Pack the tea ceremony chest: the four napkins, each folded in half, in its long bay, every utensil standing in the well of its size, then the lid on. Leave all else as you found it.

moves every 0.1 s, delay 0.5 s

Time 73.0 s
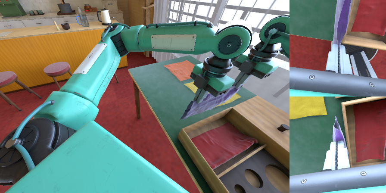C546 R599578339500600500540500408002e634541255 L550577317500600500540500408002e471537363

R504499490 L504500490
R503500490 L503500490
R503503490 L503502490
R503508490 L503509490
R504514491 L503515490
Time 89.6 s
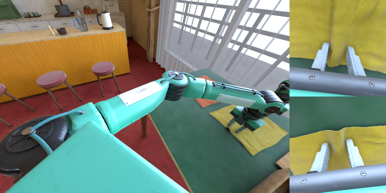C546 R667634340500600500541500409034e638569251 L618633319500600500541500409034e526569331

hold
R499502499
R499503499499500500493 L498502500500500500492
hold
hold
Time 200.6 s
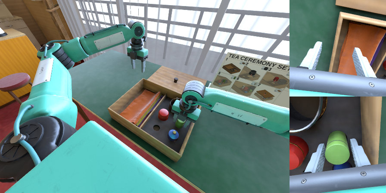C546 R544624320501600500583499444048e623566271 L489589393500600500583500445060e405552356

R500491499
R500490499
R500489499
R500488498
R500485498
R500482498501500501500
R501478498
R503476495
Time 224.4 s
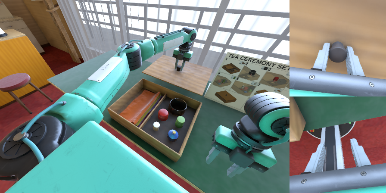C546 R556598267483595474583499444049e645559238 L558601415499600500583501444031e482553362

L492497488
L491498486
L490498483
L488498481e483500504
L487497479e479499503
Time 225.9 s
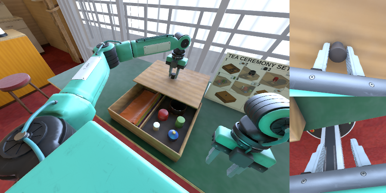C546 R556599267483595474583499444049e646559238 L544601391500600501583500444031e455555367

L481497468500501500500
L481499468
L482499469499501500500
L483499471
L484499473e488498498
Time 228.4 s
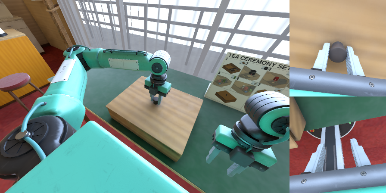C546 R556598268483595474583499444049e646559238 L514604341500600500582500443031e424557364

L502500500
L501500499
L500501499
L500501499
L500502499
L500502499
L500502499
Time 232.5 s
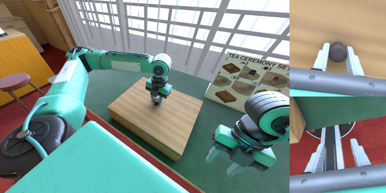C546 R556598268483595474583499444049e646559238 L515607342500600500582500443031e425559364

hold
hold
L500499499
hold
hold
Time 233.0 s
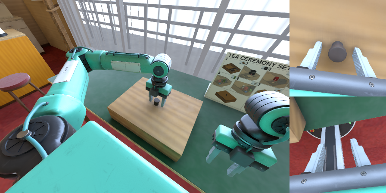C546 R556598268483595474583499444049e646559238 L515607342500600500582500443060e425559364

R500499499500500500503
R500499499500500500508 L500499498500500500503
L500495498
R499500499500500500507 L499489499500500500505
L499483499
R500500499500500500510 L500478499500500500507
R500499499 L499475499
R500499499500500500514 L496472500500500500514
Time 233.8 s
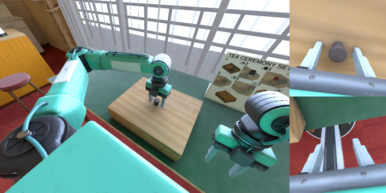C546 R556598268483595474583499444057e646559238 L515607342500600500582500443061e425559364

L486469504
R499499499501500500509 L475468508500500500510
R499499499 L466473512
R500500499500500500506 L461480513500500501506
R500500499 L459486514e460496483
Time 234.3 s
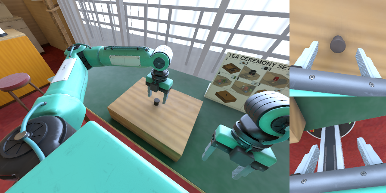C546 R556598268483595474583499444074e646559238 L514598342500600499582500443073e425555364

R500500499500500500504 L460490515501500500504e461500481
L460493515e463505480
L461495515e465504479
L465496514
R500499499500500500503 L468497513500500501503
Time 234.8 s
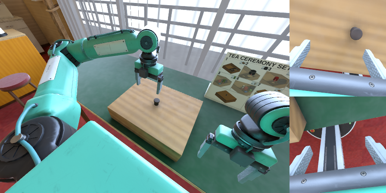C546 R556598268483595474583500444103e646559238 L501584347500600499582500443103e412551360

L473498511
L477498509
L482498507
L487498505
L491499503
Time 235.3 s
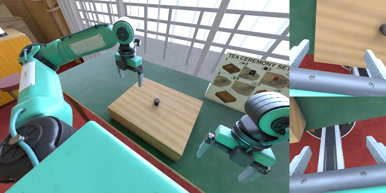C546 R556598268483595474583500444107e646559238 L480581355500600500582500443107e391552348

L493499502
hold
L499499499
hold
hold
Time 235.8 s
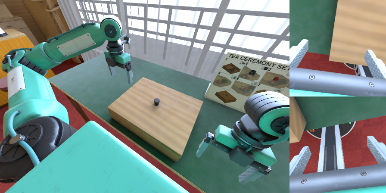C546 R556598268483595474583499444110e646559238 L469580360500600500582500443110e383554341

hold
hold
R501500498 L502499498
hold
hold
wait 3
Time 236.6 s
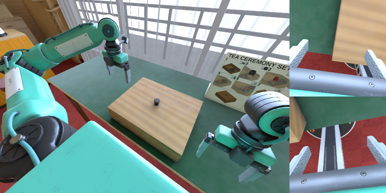C546 R556598268483595474583499444110e646559238 L467580361499600500582500443110e381554340

hold
R500500499
hold
hold
hold
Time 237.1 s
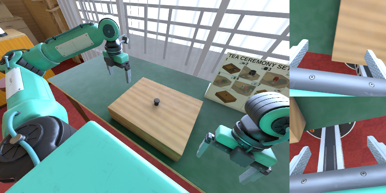C546 R556598268483595474583499444110e646559238 L467580361499600500582500443110e382554340

hold
hold
hold
hold
hold
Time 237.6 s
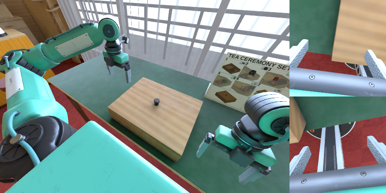C546 R556598268483595474583499444110e646559238 L467580361499600500582500443110e381554340

done
